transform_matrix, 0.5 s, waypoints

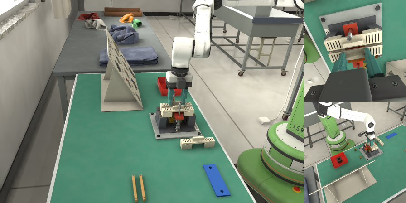R 835 -112 118, 0 -1 -100, 93 -36 0, 43. Base. Camera 1410 636 639, -46 -74 -49, -86 50 4
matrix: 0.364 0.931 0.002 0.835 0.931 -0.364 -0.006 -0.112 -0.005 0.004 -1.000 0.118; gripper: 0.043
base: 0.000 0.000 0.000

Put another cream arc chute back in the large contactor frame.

matrix: 0.366 0.931 0.005 0.835 0.931 -0.366 -0.009 -0.112 -0.007 0.008 -1.000 0.114; gripper: 0.057
